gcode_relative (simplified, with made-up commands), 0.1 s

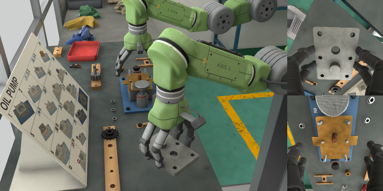R 492 -121 103, 0 -11 -99, 100 1 0, 126, tips 18 -74 147, 18 74 146, -18 74 147, -18 -75 147. L 467 307 108, 0 0 -100, 82 57 0, 78, tips 19 47 147, 18 -46 147, -18 -46 147, -18 47 147. Base. Camera 584 834 606, -10 -84 -54, -99 12 -2

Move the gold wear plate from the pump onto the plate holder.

T1 G91 G1 X0.0 Y-0.6 Z-3.3
T2 G91 G1 X0.0 Y0.0 Z0.0 A0.0 B0.0 C0.0 S62.7
